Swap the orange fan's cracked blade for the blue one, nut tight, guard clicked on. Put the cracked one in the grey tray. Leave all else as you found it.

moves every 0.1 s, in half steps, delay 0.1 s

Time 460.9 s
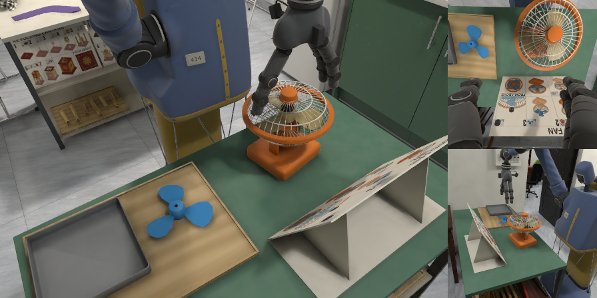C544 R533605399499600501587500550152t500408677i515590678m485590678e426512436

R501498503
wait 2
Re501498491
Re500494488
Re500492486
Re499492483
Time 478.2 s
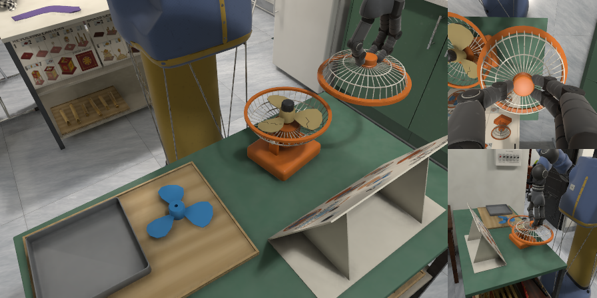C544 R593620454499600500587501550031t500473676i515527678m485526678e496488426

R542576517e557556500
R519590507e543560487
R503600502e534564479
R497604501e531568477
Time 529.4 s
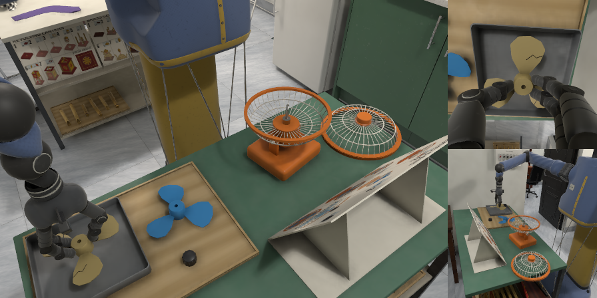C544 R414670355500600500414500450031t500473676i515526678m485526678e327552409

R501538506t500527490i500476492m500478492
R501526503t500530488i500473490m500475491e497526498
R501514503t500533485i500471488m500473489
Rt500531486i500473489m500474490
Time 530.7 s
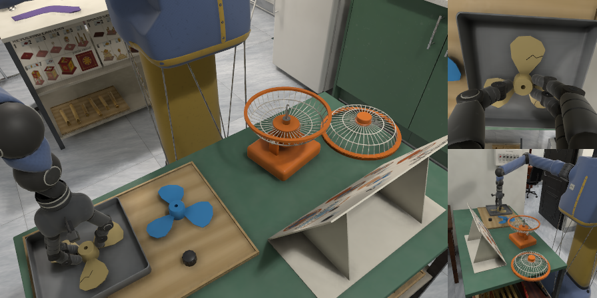C544 R414677356500600500414500450034t500470676i515528678m485527678e327556409

R501472503t500492500i500508500m500509500
R502460504t500495500m500507500
R504458505i500504500
R511464509500502500500
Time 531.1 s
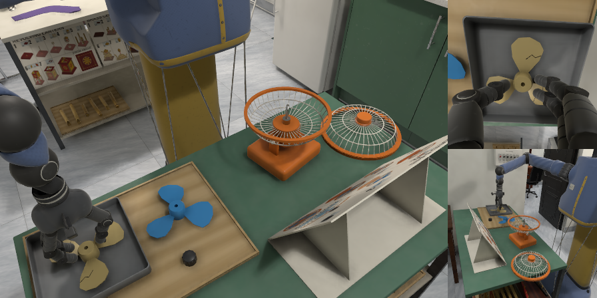C544 R414672356500600500414500450048t500464676i515534678m485534678e326555410

R519472514500504500500
R529482518500510500500
R537490523500518500500
R554494531500530500500
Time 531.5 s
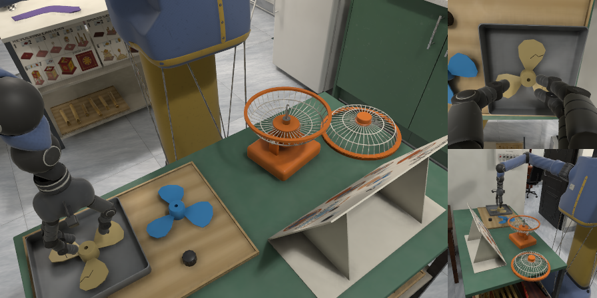C544 R418667358500600500412500453050t500463676i515536678m485536678e327554409

R569496541500542500500e544482468
R580500550501554498500e550478465
R586498554501564498500
R589498554501570498500
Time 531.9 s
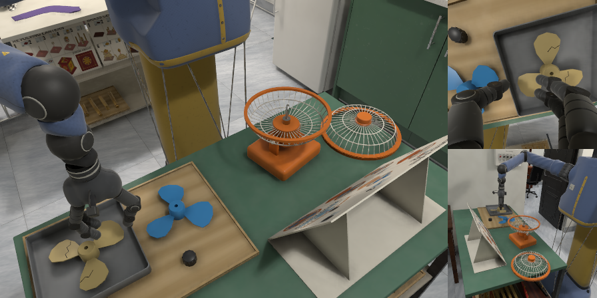C544 R434667367500600500401500488050t500463676i515536678m485536678e339549400

R589500554501570498500
R586500554501566498500e568492460
R583498552501560498500e570486464
R573498546501548498500
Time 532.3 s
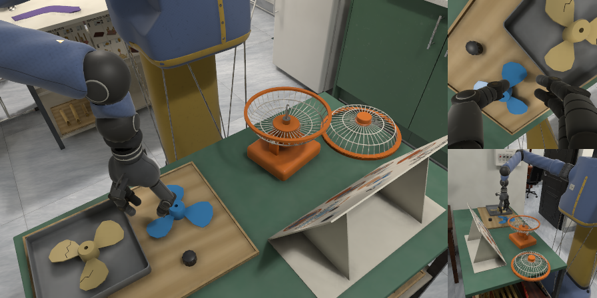C544 R452667378499600500407499537050t500463676i515536678m485536678e355545391

R558498536501534498500
R541496525501522498500
R526498519501512498500
R512498510500506500500
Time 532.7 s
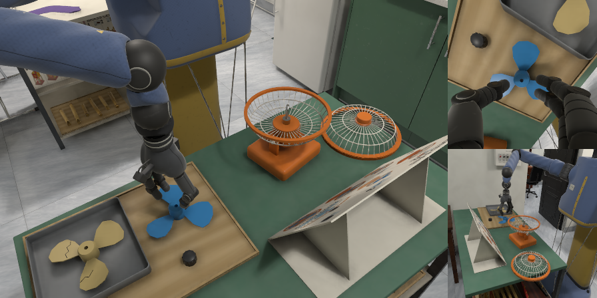C544 R464667385500600500418500558050t500463676i515536678m485536678e363545387

hold
hold
hold
R498508499498502499500
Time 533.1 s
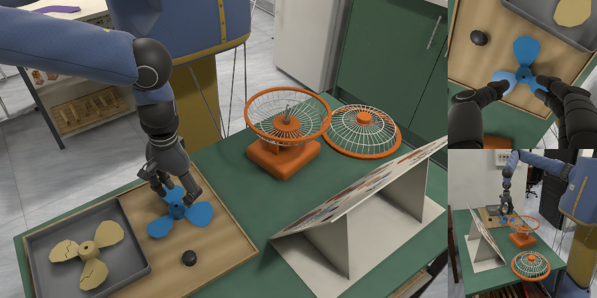C544 R465667385499600500419499559050t500463676i515536678m485536678e364545386

R493522496498504499500
R492532495500504500500
R493536496e499518497
R497532501
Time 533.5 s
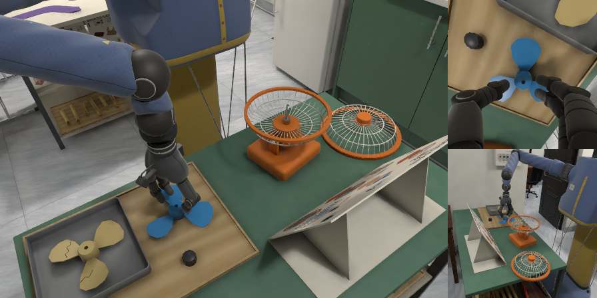C544 R463674384500600500421499561050t500463676i515536678m485536678e364548386

R499520502
R501510503
hold
hold
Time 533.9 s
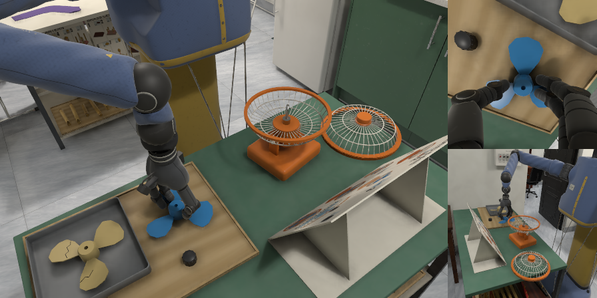C544 R463677384500600500421500561050t500463676i515536678m485536678e364549385

hold
Rm500500501
Rt500504501i500495500m500496501
hold
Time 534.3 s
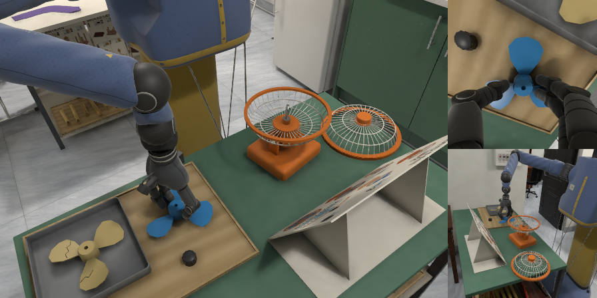C544 R463677384500600500421500561050t500464676i515535678m485536678e364549385

Rt500505500i500495500m500495500
Rt500506500i500495500m500494500
Rt500506500i500495500m500494500
Rt500505500i500495500m500494500
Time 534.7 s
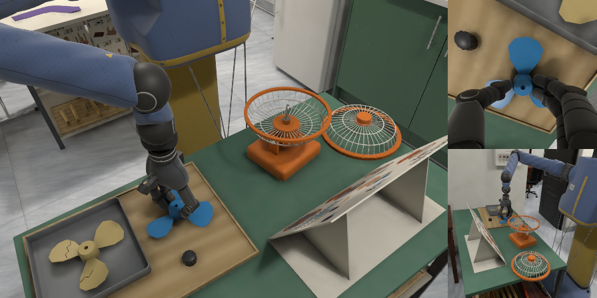C544 R463677384500600500421500561036t500470677i515528678m485529678e364549385

Rt500500499i500495500m500499500
Rt500508497i500495498m500494498
Rt500521492i500485495m500484495
Rt500534486i500477491m500475491
R501490503t500529489i500480493m500478493
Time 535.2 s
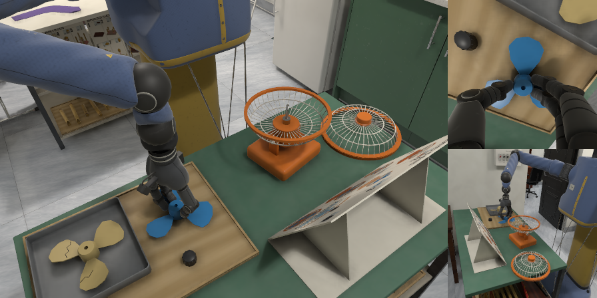C544 R463677384500600500421500561032t500472676i515526678m485528678e364549385

R501476503t500524491i500482494m500480493
R501454503m500479493
R502430504
R507410507t500525490i500481493m500478492e487460513
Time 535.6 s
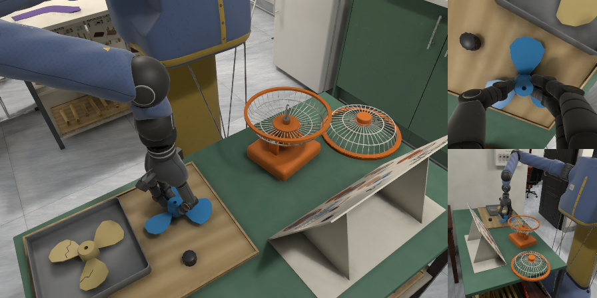C544 R463671384500600500421500561031t500474676i515526678m485528678e362546387

R518398513t500528488i500478492m500475491e498450511
R531398522t500532486i500475491m500472490e513448506
R545404533t500533485i500474490m500471489e529450499
R554410538502500501500e537450497
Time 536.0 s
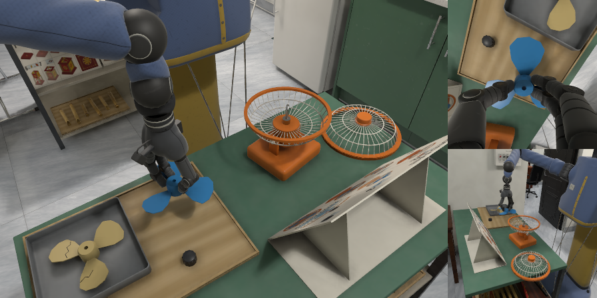C544 R466653386500600499421501561030t500474676i515525678m485528678e363537389

R555414540e542448498
R559424544e553432502
R566434549e568404512
R572448550e576404515
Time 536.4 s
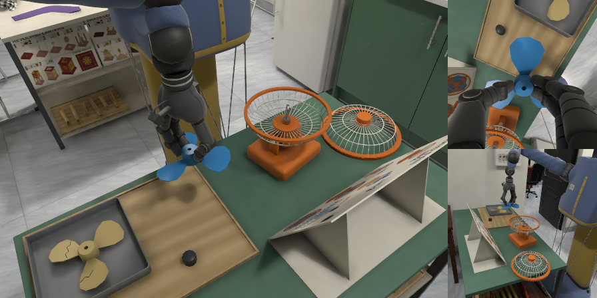C544 R478635394500600500421500561030t500474676i515525678m485528678e373524388

R576464555e579434505
R582480558e582468493
R585492560501500498500e589482490
R587498564e595486491
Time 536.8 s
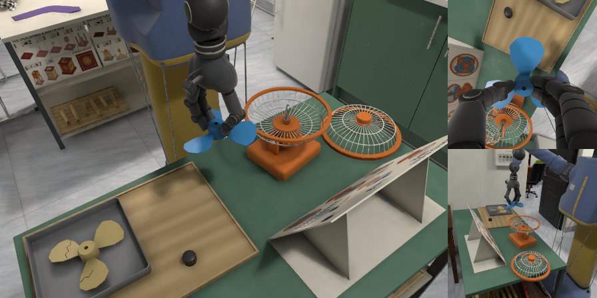C544 R494627405499600500421500561030t500474676i515525678m485528678e393508390

R589498565t500529487i500477491m500474490e597490492
R591496566t500533485i500475490m500471489e599492496
R589496565e599494501
R586498563t500530487i500477491m500474490e595496503
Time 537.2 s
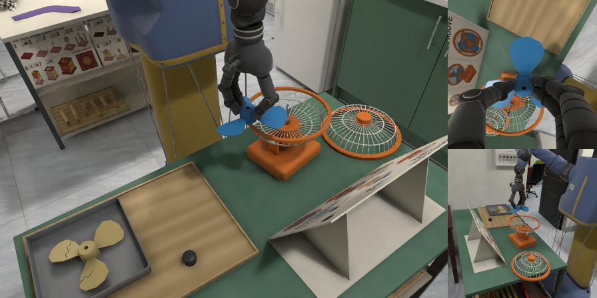C544 R513627418499600499421500561030t500474676i515525678m485528678e416504389

R580498560t500533485i500475490m500471489e590498507
R573496553e578500507
R560498544e562504506
R543498534t500529487i500477491m500474490e545504504
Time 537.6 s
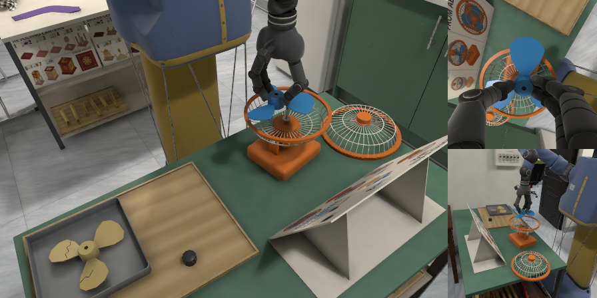C544 R530627430499600499421500561030t500474676i515525678m485528678e437502391

R527498524t500526489i500480493m500476491e527504503
R515496514t500529487i500477491m500474490e512504500
R507498507501500498500t500533485i500475490m500471489e501504498
R502498504e495504497
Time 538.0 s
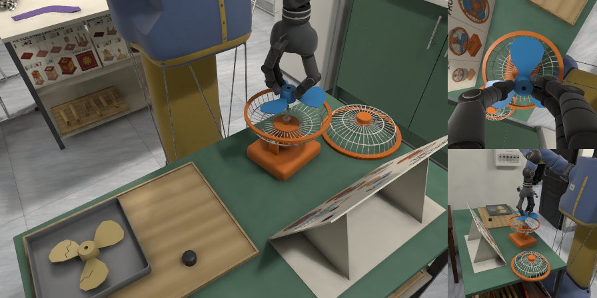C544 R537627435500600500421500561030t500474676i515525678m485528678e445502392

Re495504497
hold
hold
R501508503
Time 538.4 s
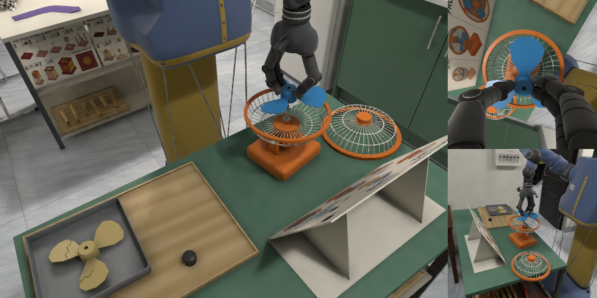C544 R537628435500600500421500561030t500474676i515525678m485528678e445502392

R499518502
R500520500
R500516500
R499514502t500530486i500476491m500473489
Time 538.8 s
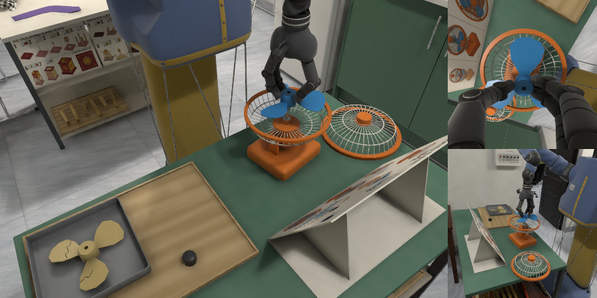C544 R537632434500600500421500561030t500474676i515525678m485528678e446505391

R500510504t500525490i500481493m500477492
Rt500523491i500483494m500479492
Rm500479493
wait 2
R501508503
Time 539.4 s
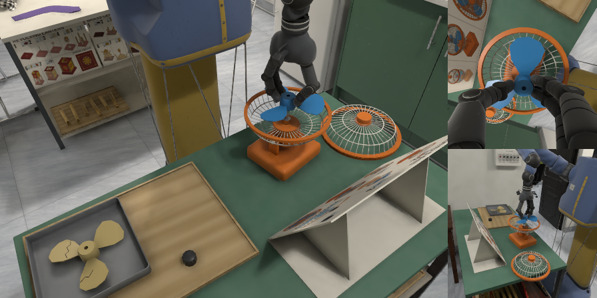C544 R537633434500600500421500561031t500474676i515525678m485528678e447506390

R501518503
R502526501
R501528503
R501528503
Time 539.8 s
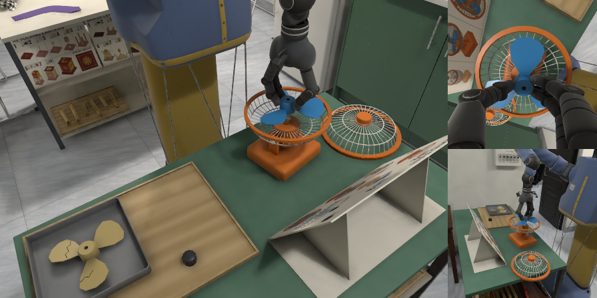C544 R537638434500600500421500561031t500474676i515525678m485528678e448510389

R501524503
R501518503
R500512504
R501504503
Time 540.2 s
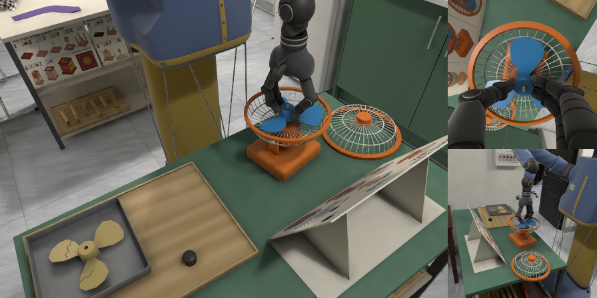C544 R537643434500600500421500561031t500474676i515525678m485528678e450513387

hold
hold
Rt500512496i500491497m500489497
R501498503t500501500i500499500m500499500
Rt500499500i500501500m500501500
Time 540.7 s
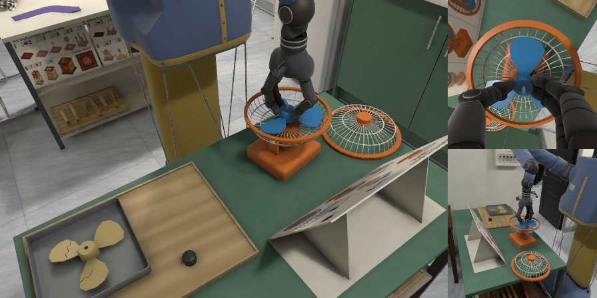C544 R537643434500600500421500561032t500473676i515526678m485528678e450513387

R501496503t500498500i500503500m500503500
R501484503t500497500i500504500m500504500e497488505
R501470503t500495500i500506500m500505500
R499454502t500495500i500505500
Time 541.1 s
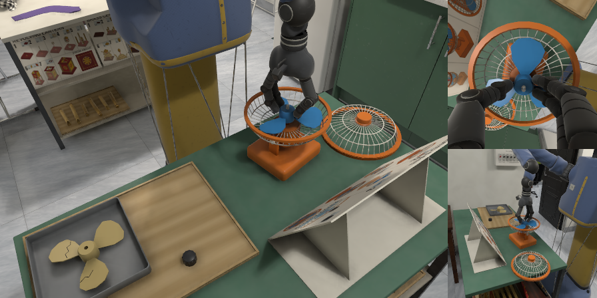C544 R537640434500600500421500561040t500469677i515530678m485532678e449510388

R496448500m500501500
R489452488t500498500
R482464477499496502500
R474478462499488502500e453488499
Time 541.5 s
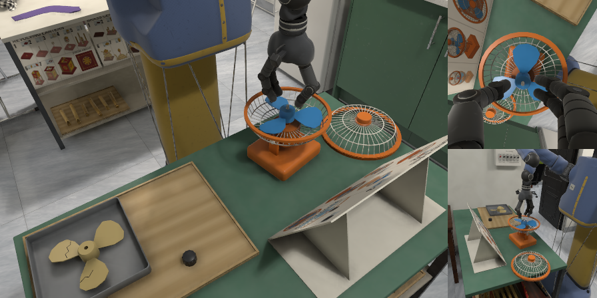C544 R534631431500600500420500561046t500465677i515533678m485534678e442505390

R465490454500478500500e444496495
R453496440500462500500e428502490
R441498425499448502500e418502491
R436498417499440502500e410502493
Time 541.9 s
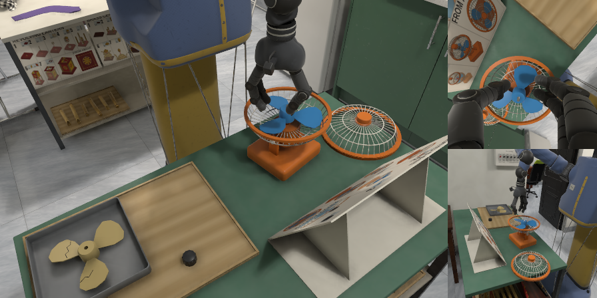C544 R526630420500600500409500542046t500465677i515533678m485534678e432504389

R436498417497434501500e415504496
R438496418497430501500e420504499
R440496420497430501500e425504503
R440498420499430502500e429504505
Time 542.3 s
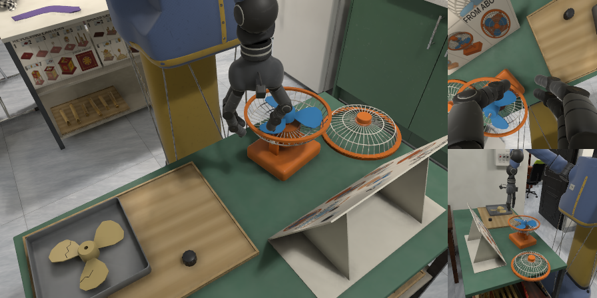C544 R510630400501600501401501487046t500465677i515533678m485534678e409504389

R438498418499430502500e432504507
R434496416497432501500e434506508
R434496414497436501500e436506507
R434496414497446501500e441508508
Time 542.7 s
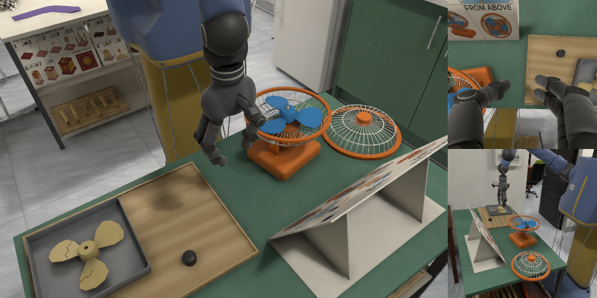C544 R496630381501600501419501441046t500465677i515533678m485534678e394505391

R432498413497460501500e443518504
R434498414497476501500e440544493
R434502416e449548491
R441522425
